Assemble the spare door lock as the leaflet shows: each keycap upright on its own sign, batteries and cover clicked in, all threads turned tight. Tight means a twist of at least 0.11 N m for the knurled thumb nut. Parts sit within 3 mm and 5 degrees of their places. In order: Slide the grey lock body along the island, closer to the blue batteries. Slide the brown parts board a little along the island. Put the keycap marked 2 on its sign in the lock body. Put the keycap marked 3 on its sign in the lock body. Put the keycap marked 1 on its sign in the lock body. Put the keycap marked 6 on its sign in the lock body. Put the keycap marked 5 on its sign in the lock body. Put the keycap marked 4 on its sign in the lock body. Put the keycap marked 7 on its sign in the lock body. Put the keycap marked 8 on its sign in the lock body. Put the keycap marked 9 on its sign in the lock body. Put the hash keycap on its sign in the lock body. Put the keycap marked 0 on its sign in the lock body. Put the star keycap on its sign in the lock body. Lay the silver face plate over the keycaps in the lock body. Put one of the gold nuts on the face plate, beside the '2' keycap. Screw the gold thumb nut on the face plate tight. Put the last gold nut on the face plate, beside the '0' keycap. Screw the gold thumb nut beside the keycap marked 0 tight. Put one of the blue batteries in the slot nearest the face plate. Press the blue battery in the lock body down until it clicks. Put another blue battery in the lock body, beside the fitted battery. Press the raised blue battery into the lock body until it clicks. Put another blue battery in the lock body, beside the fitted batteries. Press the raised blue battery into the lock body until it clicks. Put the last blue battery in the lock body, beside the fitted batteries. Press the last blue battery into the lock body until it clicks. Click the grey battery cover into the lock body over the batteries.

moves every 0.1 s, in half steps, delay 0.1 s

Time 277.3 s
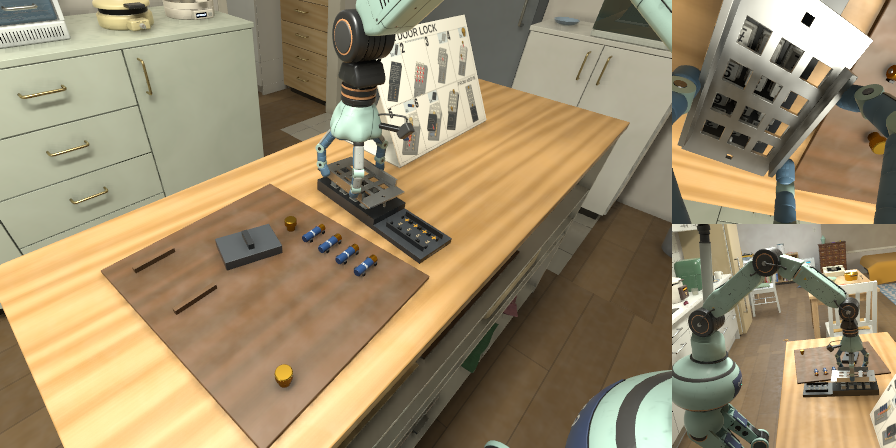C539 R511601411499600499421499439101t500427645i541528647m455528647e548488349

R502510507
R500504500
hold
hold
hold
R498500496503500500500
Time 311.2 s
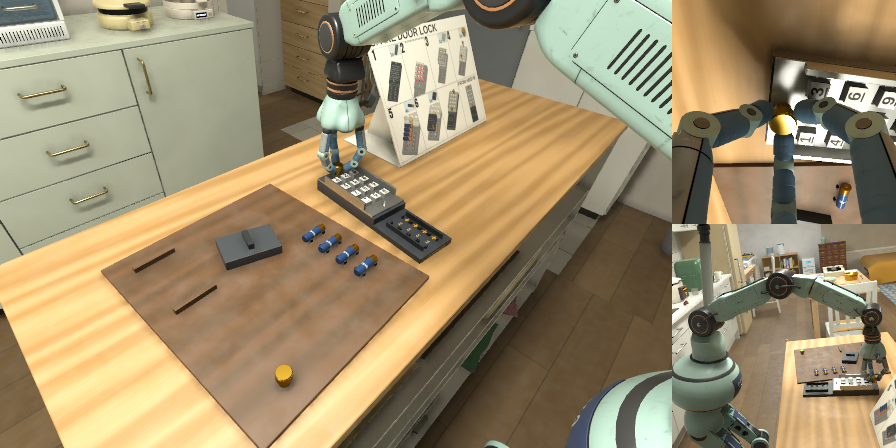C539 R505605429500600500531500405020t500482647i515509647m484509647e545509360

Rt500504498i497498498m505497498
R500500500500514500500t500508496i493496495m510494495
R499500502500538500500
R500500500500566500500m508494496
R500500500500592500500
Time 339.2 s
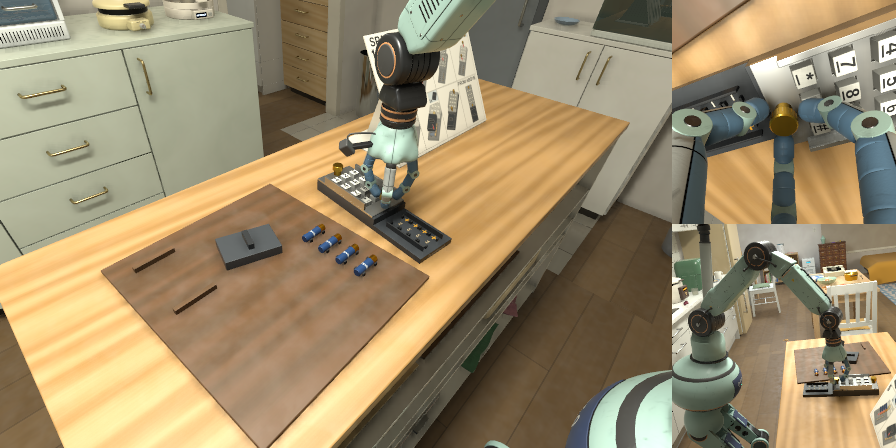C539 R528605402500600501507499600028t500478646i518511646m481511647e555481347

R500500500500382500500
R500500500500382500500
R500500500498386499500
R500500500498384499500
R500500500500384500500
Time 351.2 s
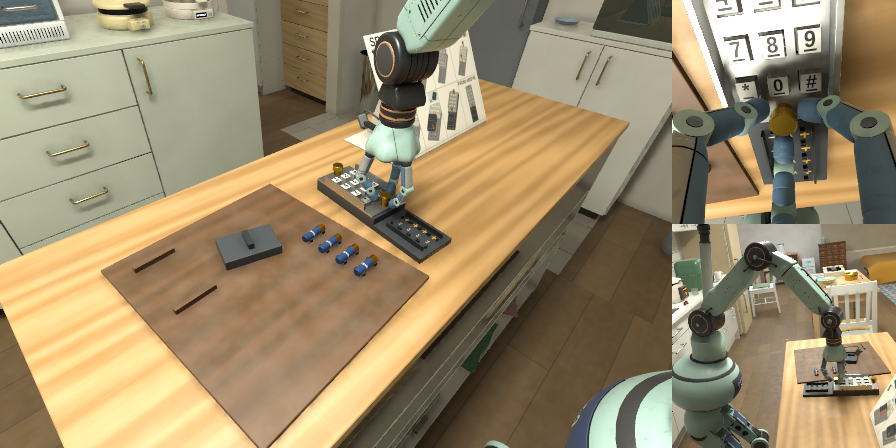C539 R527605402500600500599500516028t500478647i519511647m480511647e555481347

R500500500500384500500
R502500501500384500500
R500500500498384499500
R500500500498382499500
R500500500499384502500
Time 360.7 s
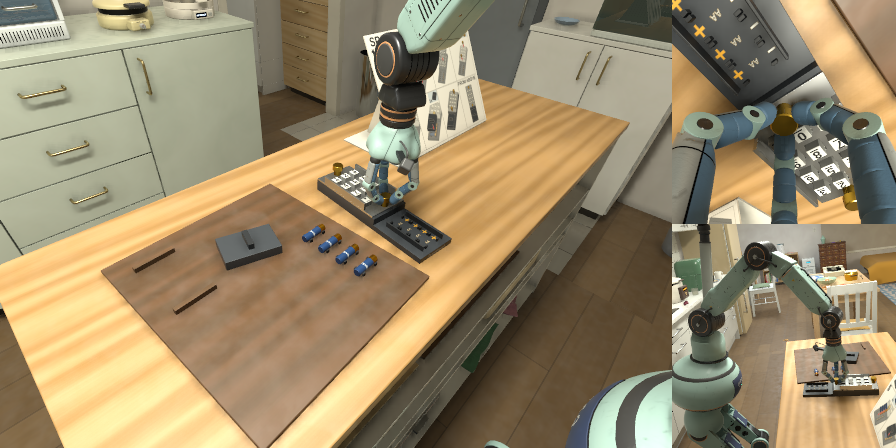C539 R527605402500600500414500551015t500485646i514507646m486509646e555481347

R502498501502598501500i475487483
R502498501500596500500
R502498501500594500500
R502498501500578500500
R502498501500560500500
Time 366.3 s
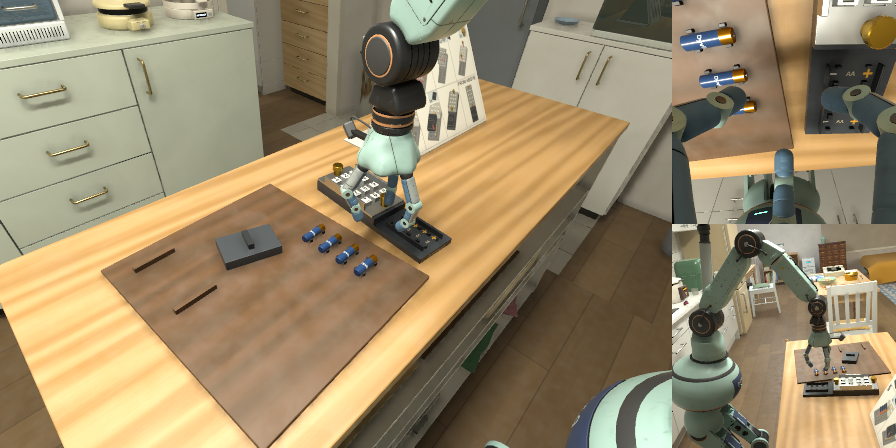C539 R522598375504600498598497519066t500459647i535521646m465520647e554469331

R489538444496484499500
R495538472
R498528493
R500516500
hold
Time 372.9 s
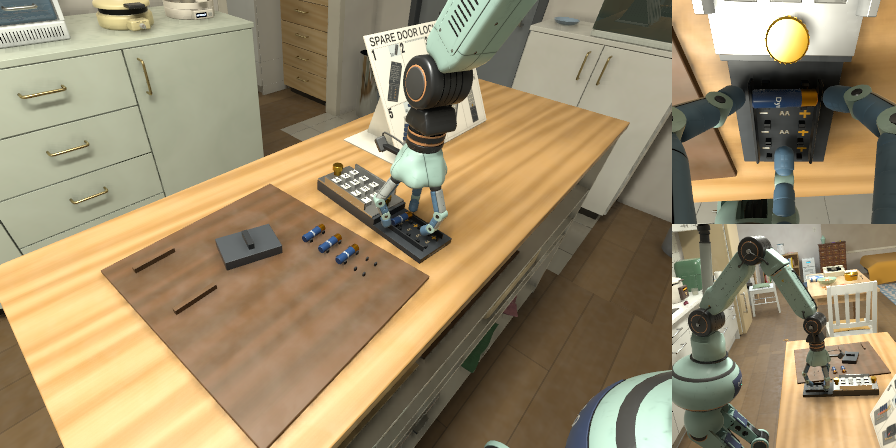C539 R537609390500600500598500518066t500458647i536522647m467519646e558476343

Rm498501501
hold
Ri500499499
R500498500
R500490500
R503482503
R515484510
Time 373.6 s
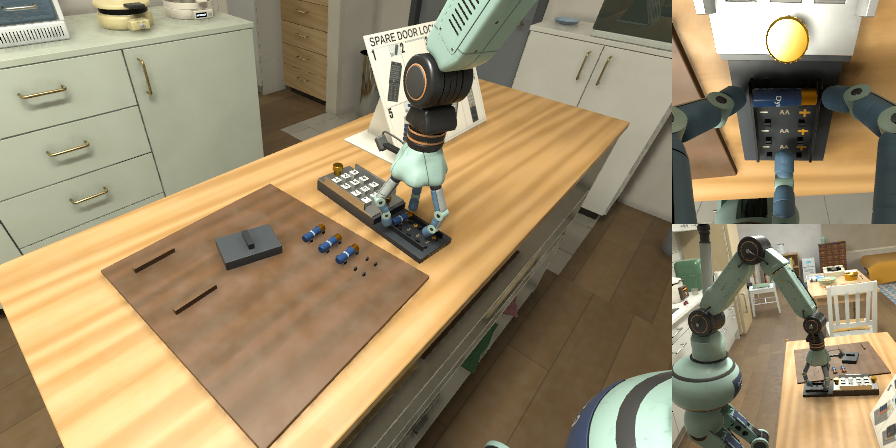C539 R537609390500600500598500518067t500459647i536521646m464521647e558476343

R526490519
R531496523
R532500521
R523506514
R508510506
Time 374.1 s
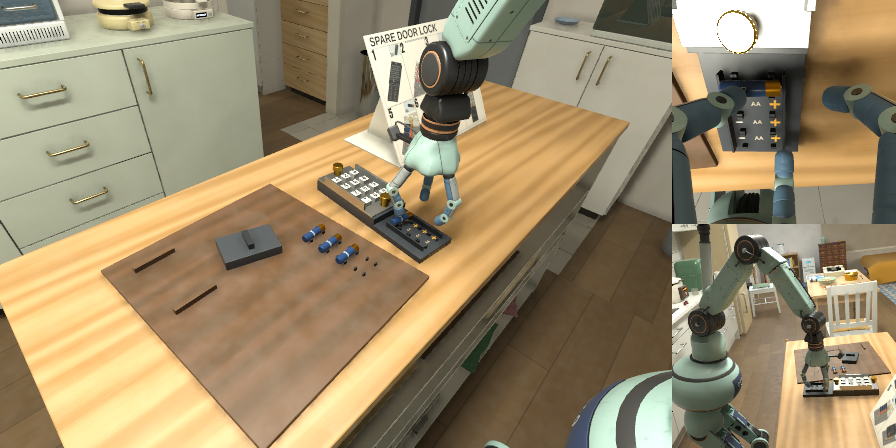C539 R544606394500600500598500518067t500459647i536521646m464521647e562475344

R500512503
R500514500
R500514500
R500514500
R500512500
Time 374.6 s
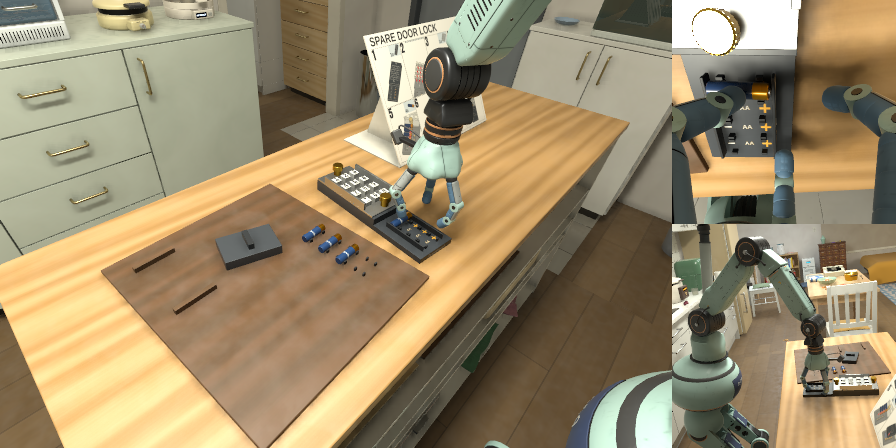C539 R545609395500600500598500518067t500458647i536521646m464521647e562476346

hold
hold
R501494498
R500478497500500497500
R492456494500498497500
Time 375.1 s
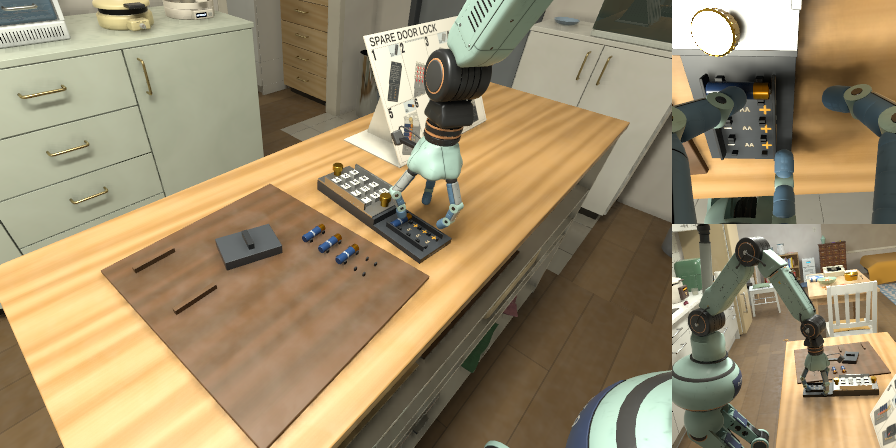C539 R545609395499600500598501518067t500459647i536521646m464521647e562476345

R483442486
R460456467498494499500
R436478449497492497500
R416492435497490495500
R408498426495488496500
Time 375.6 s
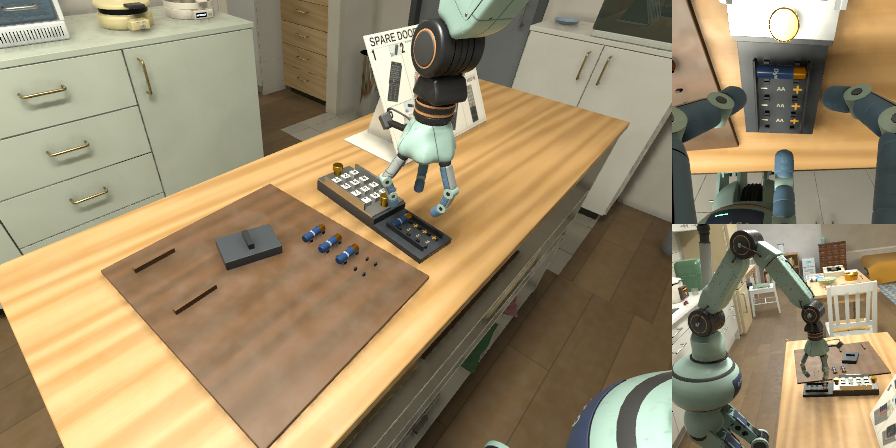C539 R536598388501600499598499522067t500459647i536521646m464521647e560470337

R408504426495488496500
R417510434495490496500
R437524450496494499500
R463538469497496500500
R483536486
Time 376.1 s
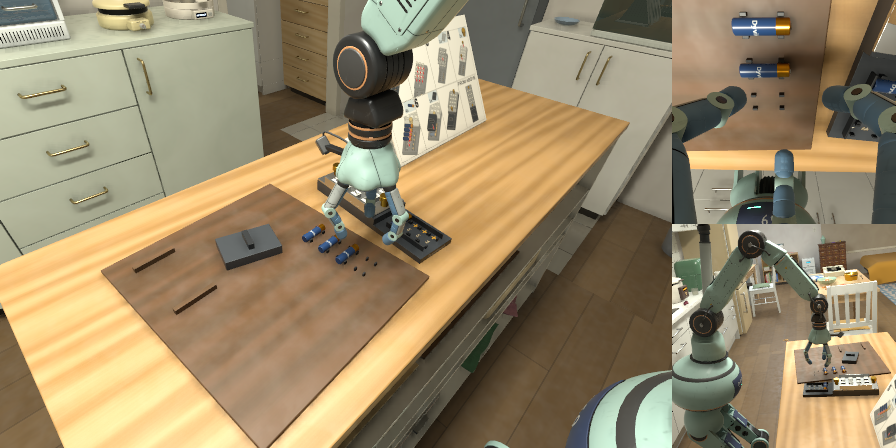C539 R514600370506600496595496531067t500459647i536521646m464521647e549472330

R495526496
R500512500
R500504500
hold
hold
R500506500
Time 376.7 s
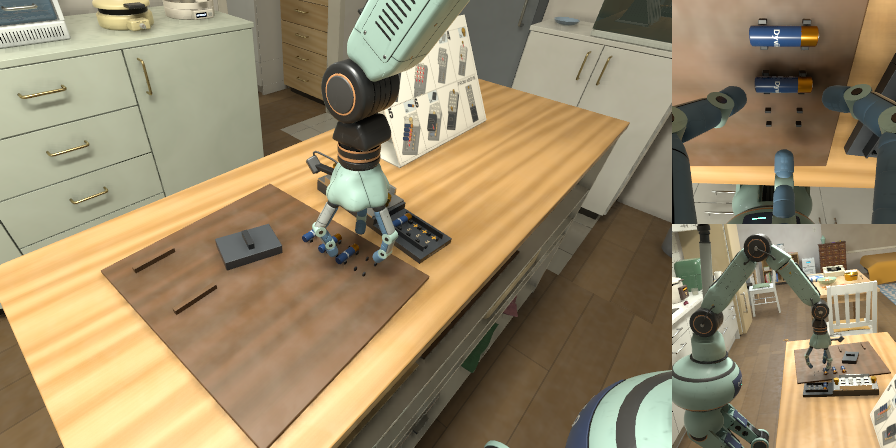C539 R512606368505600496595496532067t500459647i536521646m464521647e546475332

R500512500
R500520500
R500526500
R500526500
R502520501
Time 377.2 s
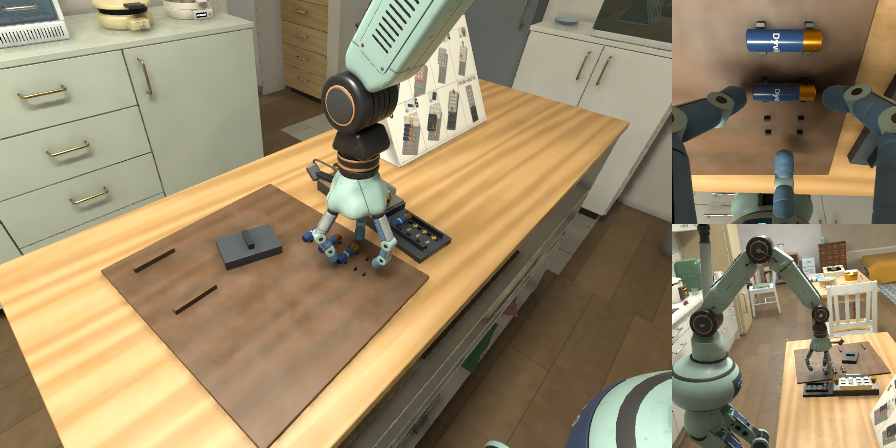C539 R512610368505600496595496532067t500459647i536521646m464521647e544477334

hold
R500502500
hold
Rt500512500i490494501m511494500
R500502500
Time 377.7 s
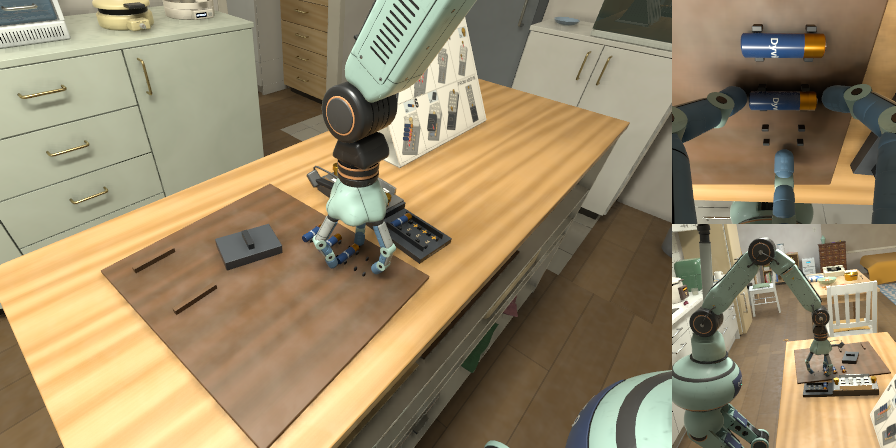C539 R512613368505600496595496532066t500459647i536521646m464521647e543479335

Rt500504499i493496500m506496499
Rt500501498i496498498m502499498
Rt500504498i494496497m502498498
hold
Rt500507499i493495498m504498499
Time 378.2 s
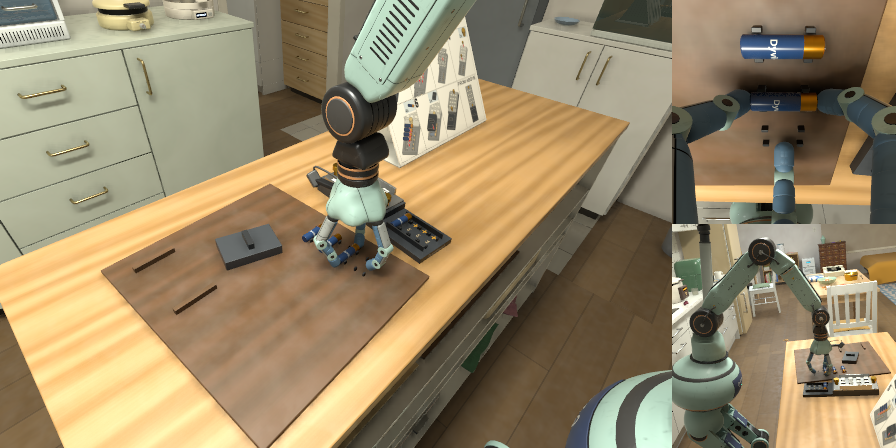C539 R512613368505600496595496532052t500464646i531519646m474515645e543479335

hold
hold
hold
R500498500
R499494502
R499486502
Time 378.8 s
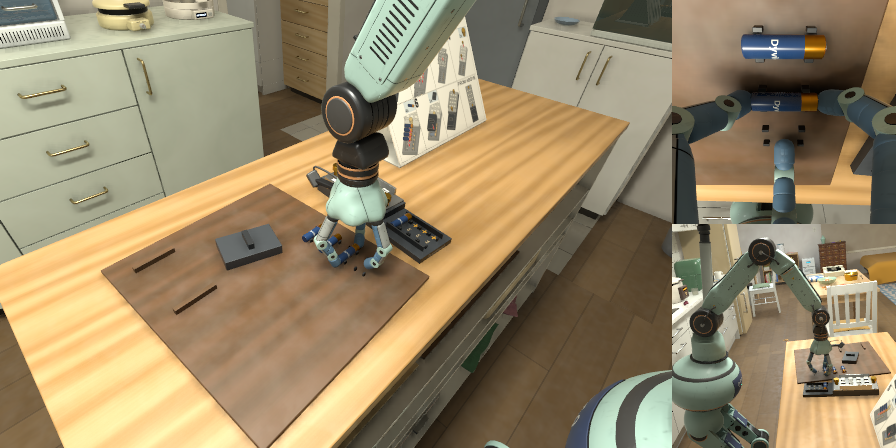C539 R512613368505600496595496532050t500465647i531519646m477514645e543479335

R499474502
R502454501i494492499
R506438505500502500500
R525444513502504501500
R548462527502506501500
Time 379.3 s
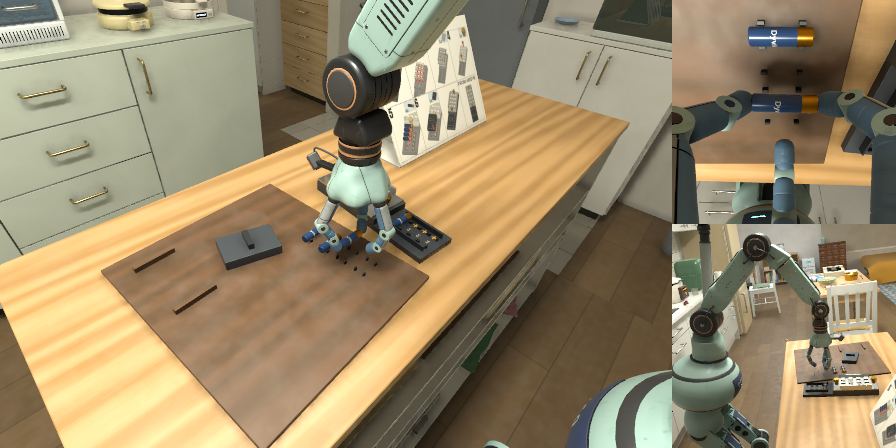C539 R512603369505600496595496532049t500466647i530520647m477514645e547473331

R575480541502510504500
R592496553503512505500i495491498
R596506554505512504500
R584514546504512501500
R560528534504508501500
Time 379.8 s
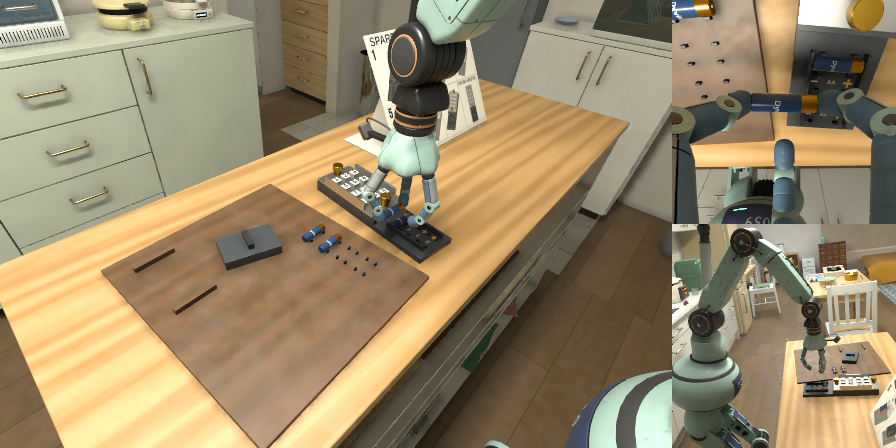C539 R532598380501600498597500523049t500465647i531519647m477514645e559468333

R535540521503504500500
R515536507
R504524501500500500500
R500512500
hold
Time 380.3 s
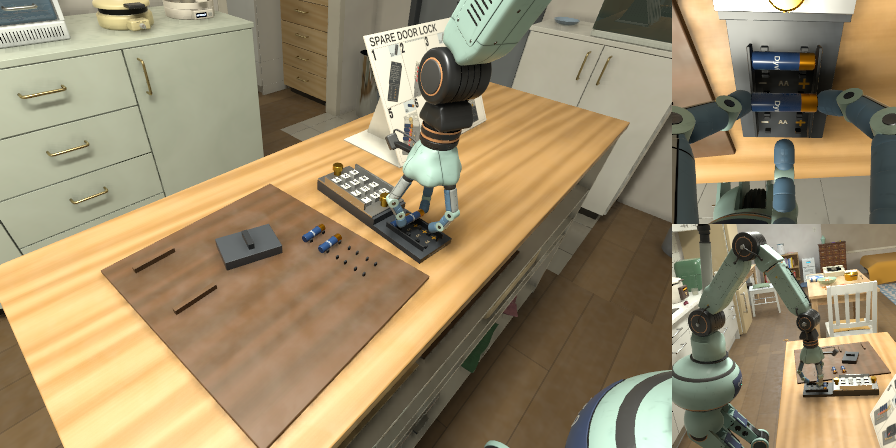C539 R541606385500600500598500519049t500465647i531519647m477514645e560472340

hold
R498502499
R497504500501500498500
R499508502
R500512500
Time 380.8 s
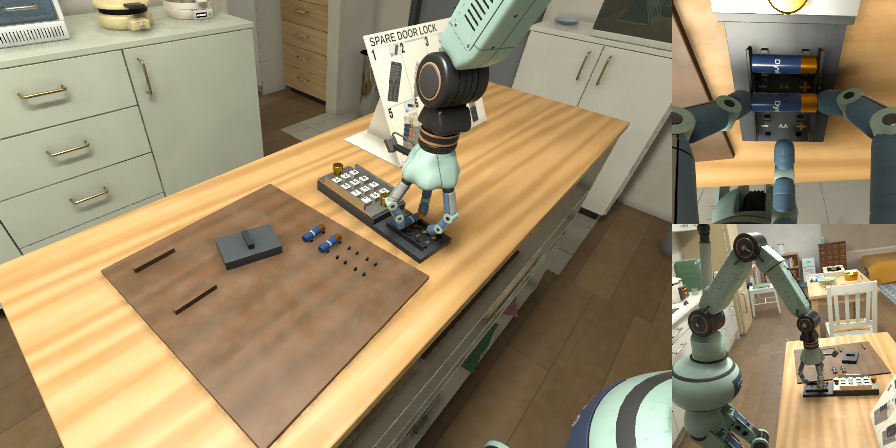C539 R541607385501600500598499519049t500465647i531519647m477514645e560473340

R500510500
hold
R500502500
Rt500504499i496494498
Rt500501500i499498500
Rt500499500i501500500m499501500
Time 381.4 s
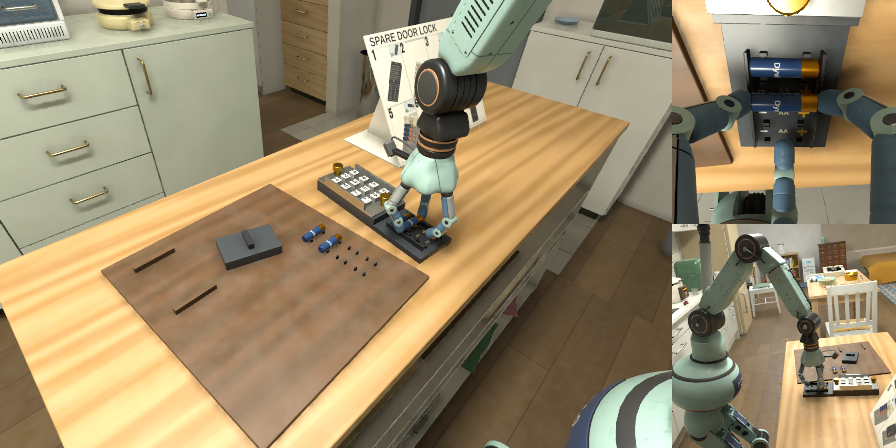C539 R541609385501600500598499519050t500465647i531519647m477514645e559474341

Rt500497500i503501500m497502500
Rt500495500i504502500m495503500
Rt500493499i506503499m490505501
Rt500496500i503501500m491505502
Rt500499500i501500500m493504502
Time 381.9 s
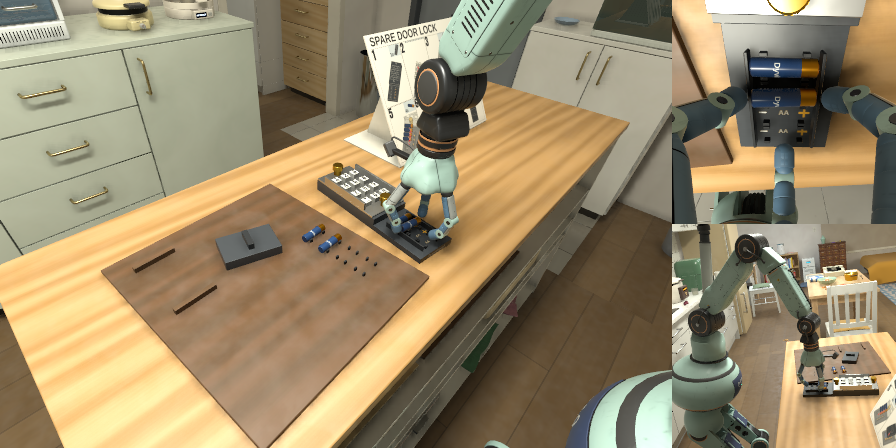C539 R541609385501600500598499519063t500458646i536522647m470517645e559474341

Ri499499500m496502501
hold
hold
R500490500
R502482501
R512484510
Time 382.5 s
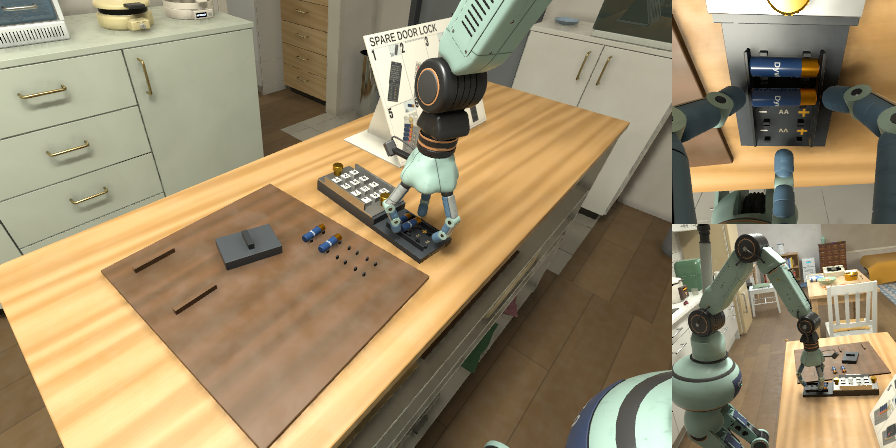C539 R541608385501600500598499519067t500458647i536521647m465520647e560473341

R526492519
R532498524499500502500
R532500524
R521504515
R506508505
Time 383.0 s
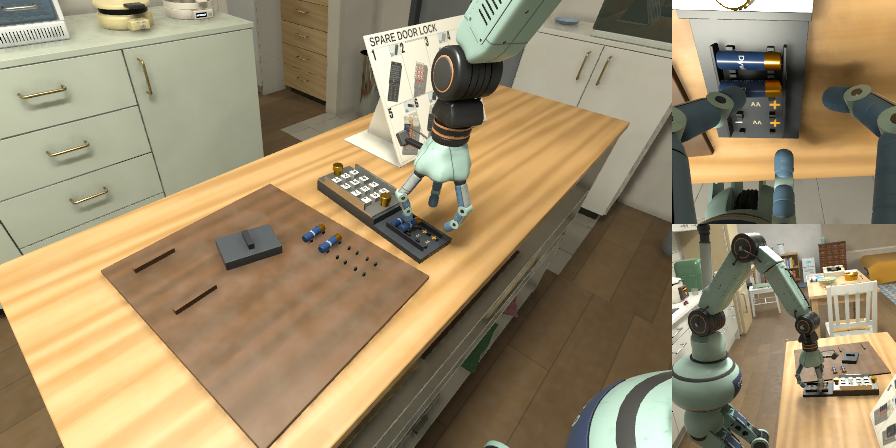C539 R547606390500600500598500519067t500458647i536521647m465520647e563473342

R500512500
R500514500
R501516498
R501514498
R501510498
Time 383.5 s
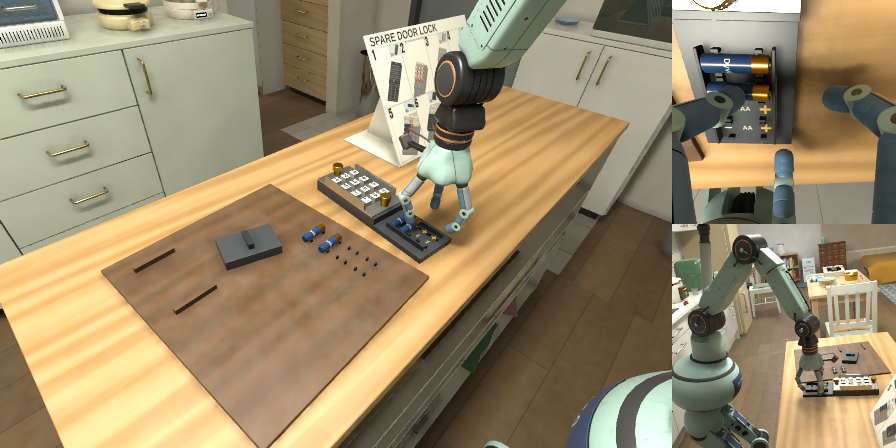C539 R548609391499600500598501519067t500458646i536521647m465520647e563474344

hold
hold
R501508498
R501500498
R501486498
R494464498
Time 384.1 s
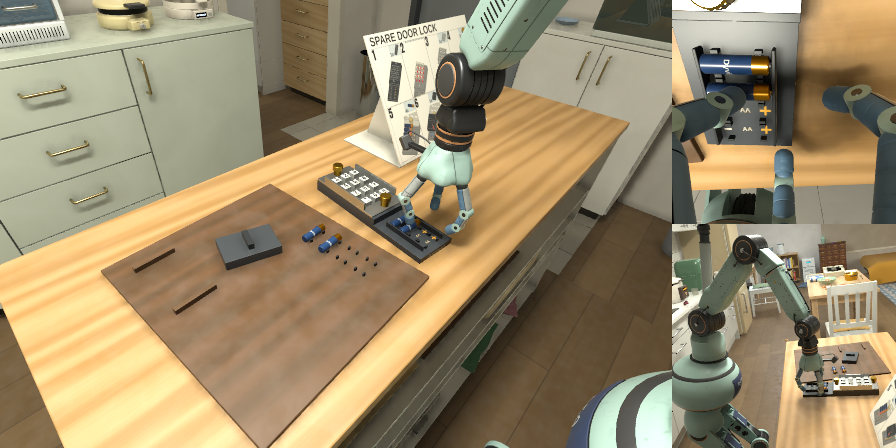C539 R548609391499600500598501519067t500458647i536521647m465520647e563474344

R485442493500498497500
R460446485500496497500
R426470473497494497500
R402490465495492496500
R384498461495490496500
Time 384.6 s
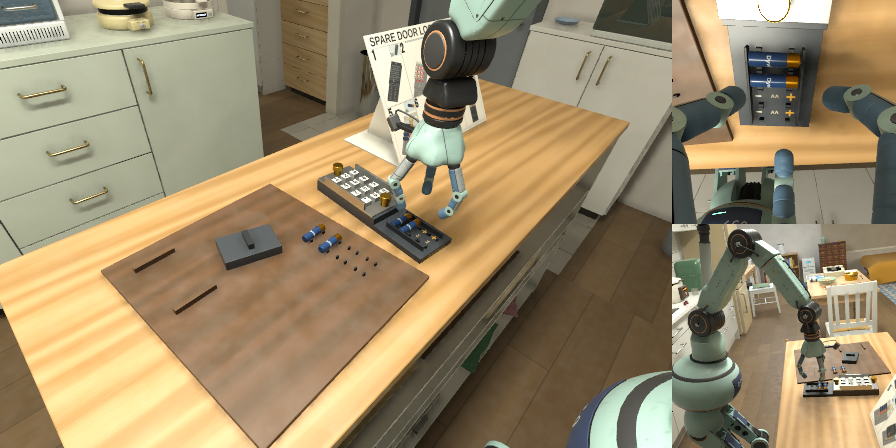C539 R539598387501600499598499521067t500459647i536521647m465520647e562469336

R380500457497488497500
R384504458497490497500
R403516464496492499500
R435534475497494500500
R465538489
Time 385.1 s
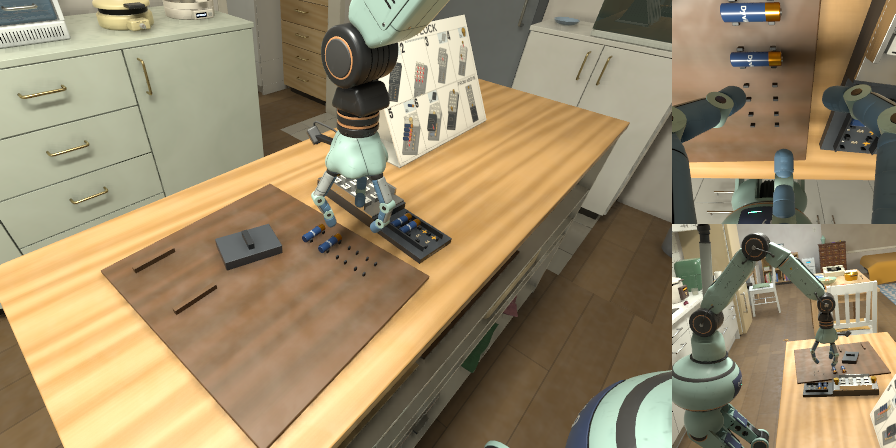C539 R509599376505600496595496531067t500459647i536521647m465520647e547475333

R487532497
R498522499499500502500
hold
hold
hold
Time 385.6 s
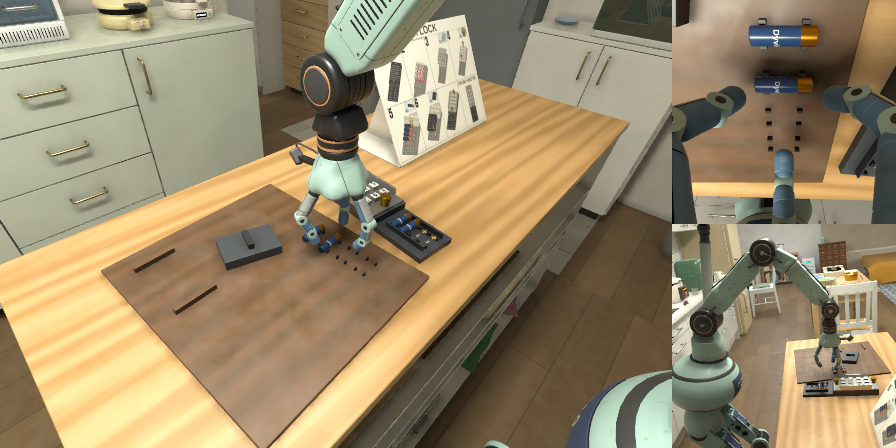C539 R504606374505600495595497532067t500459647i536521647m465520647e542480335

R500504500
R500512500
R500520500
R500526500
R500526500
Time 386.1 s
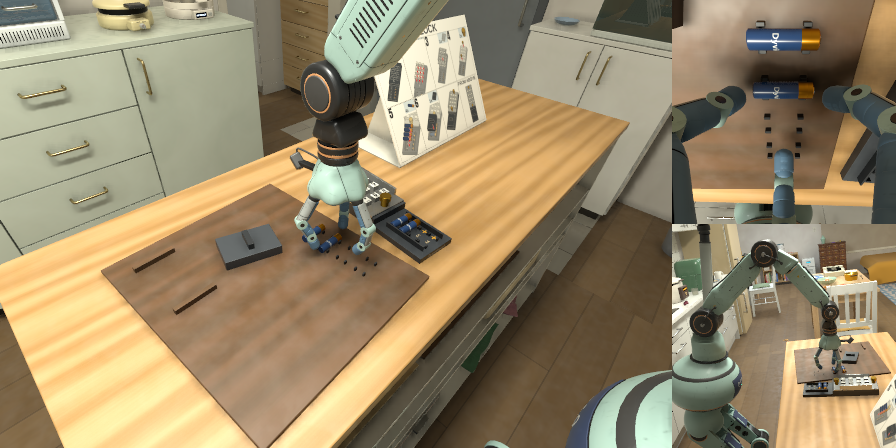C539 R504609375505600495595497532067t500459647i536521647m465520647e542481336

R500520500
R500510500
hold
hold
R500502500t500512500i490494500m510494500
hold
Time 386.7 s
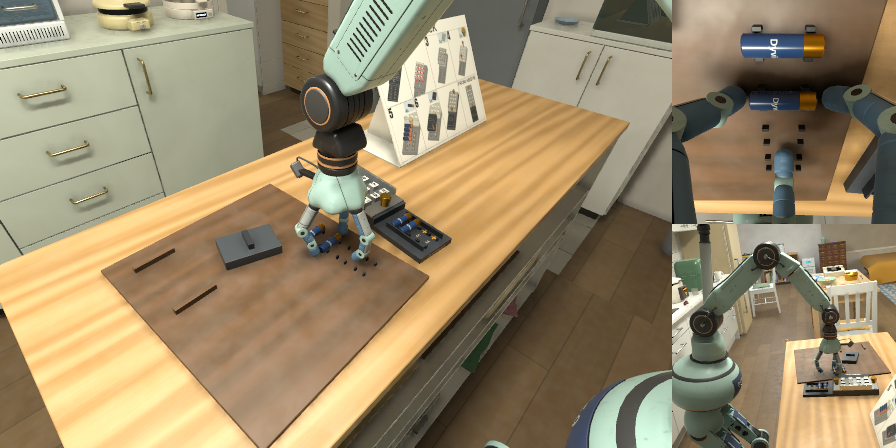C539 R504613375505600496595497532066t500459647i536521646m465520647e540483337

Rt500507500i493496500m506497500
Rt500502499i496497499m502499499
Rt500504498i493495498m503498498
hold
Rt500508498i491493498m505497499
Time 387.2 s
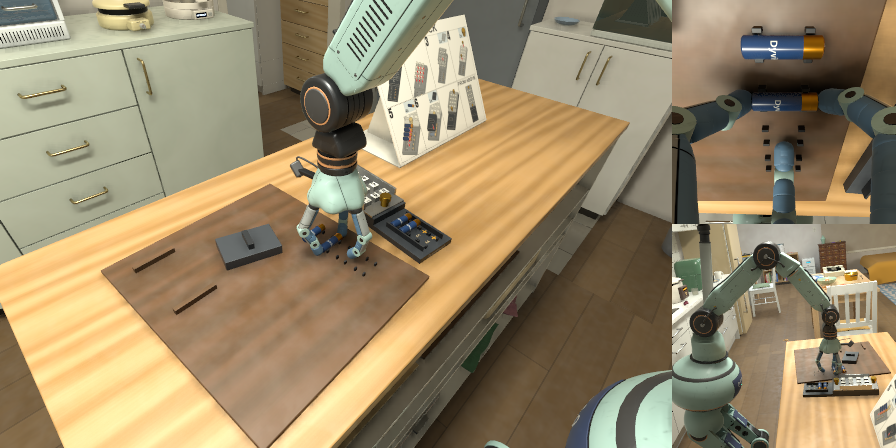C539 R504613375505600496595497532053t500465647i532519647m474515646e540483337

hold
hold
hold
R500500500
R499494502
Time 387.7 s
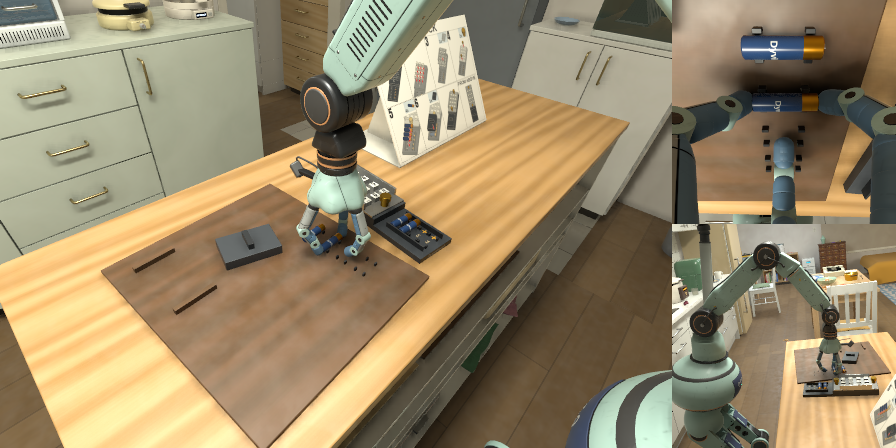C539 R504613375505600496595497532048t500466647i531519647m478512645e540483337

R499484502
R500468500
R504448501
R516434503i493491498
R545446506502504501500
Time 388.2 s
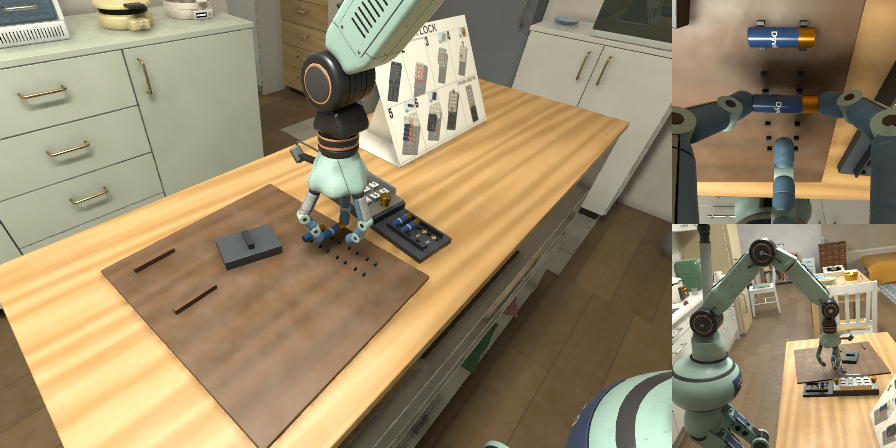C539 R505604375505600496595497532047t500466647i530520647m479512645e543479335

R575468510502508501500
R601486516503512503500
R617498519505512504500i494490497
R619504516505512504500
R608510514503512503500
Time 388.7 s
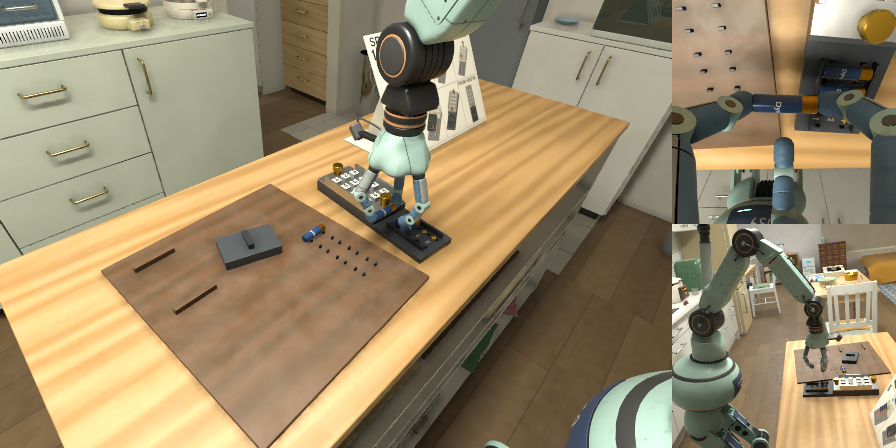C539 R530598379501600498597500523047t500466647i530520647m479512645e556469332

R576526511503508500500
R543540507501504498500
R520538504
R506528499
R500514500
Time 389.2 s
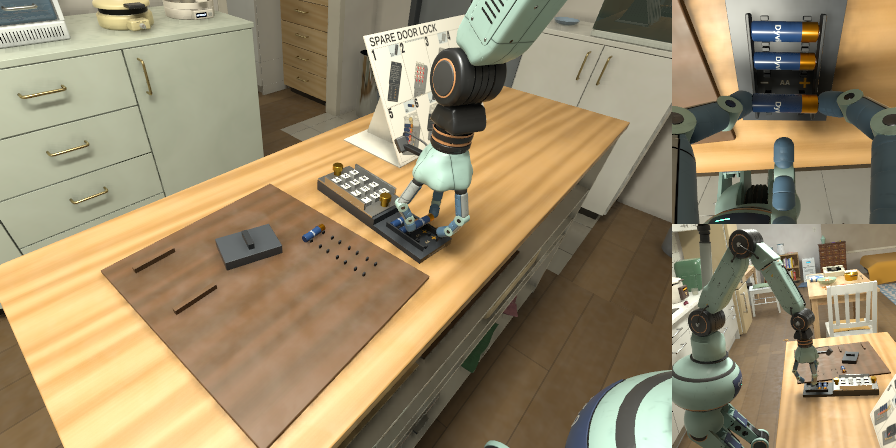C539 R545606381500600500598500517047t500466647i530520647m479512645e562469337

R500504500
hold
hold
R499502502502498501500
R497504503
R499508502500498500500
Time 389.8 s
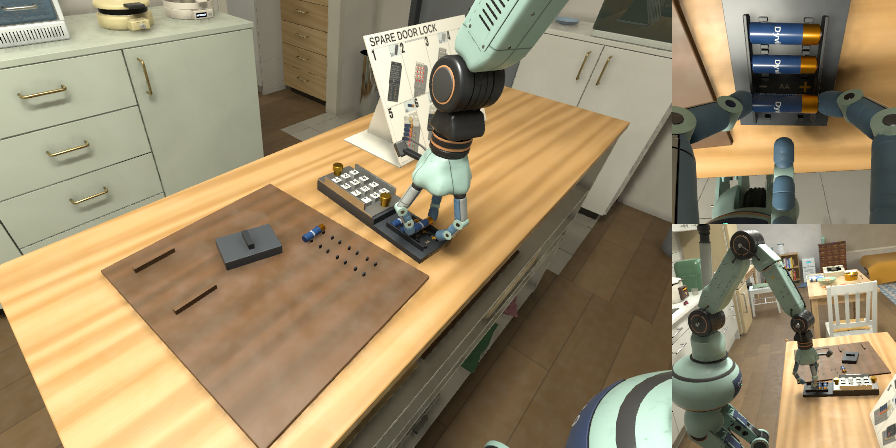C539 R544607381500600500598500518047t500466647i530520647m479512645e562470338

R499510502
R500510500
R500506500
hold
Rt500505499i495493498
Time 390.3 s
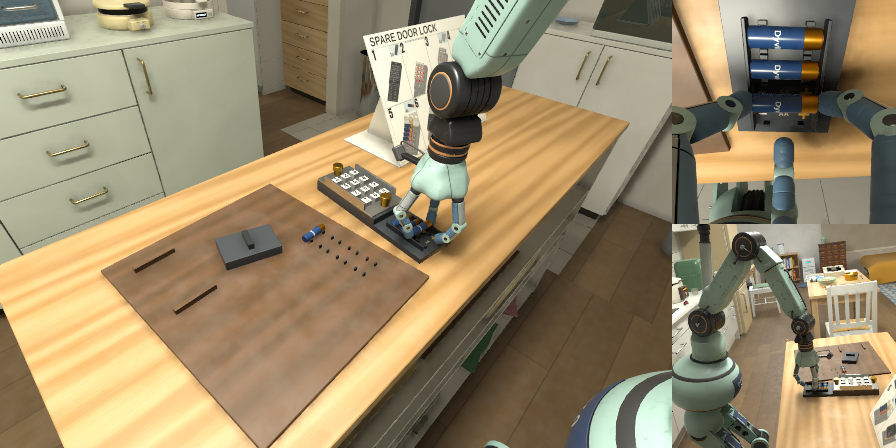C539 R544609382500600500598500519047t500466647i530520647m479512645e561472340

Rt500502500i499497500
Rt500499500i501501500m499501500
Rt500497500i503502500m497502500
Rt500495499i504502499m495503500
Rt500492499i507502499m488507501
Rt500495500i503500500
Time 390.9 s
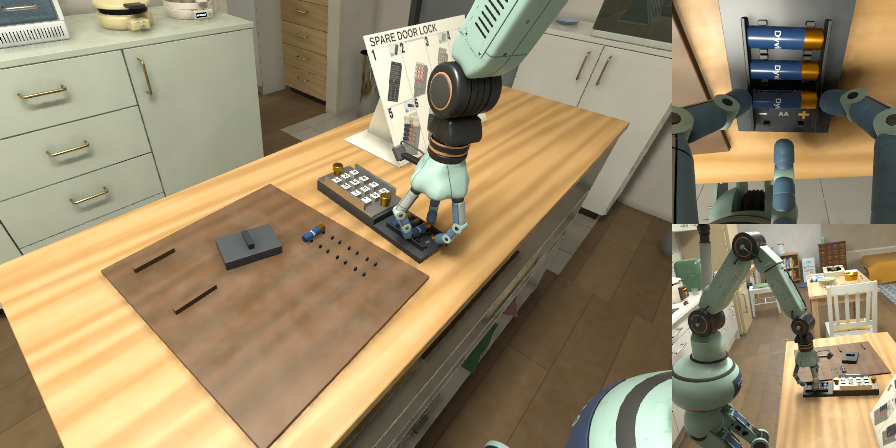C539 R544609382500600500598500519054t500463647i533522647m476514645e561472340

Rt500498500i501499500m491505501
hold
Rt500501500
Rm499501501
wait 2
R500492500
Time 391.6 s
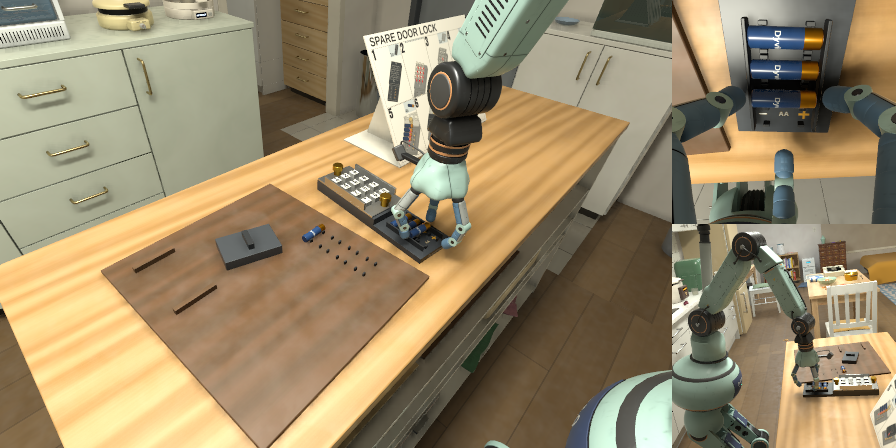C539 R544609382500600500598500519067t500458646i536521646m464521647e561472340

R502482501
R514484509
R527492517
R535498524
R532500524
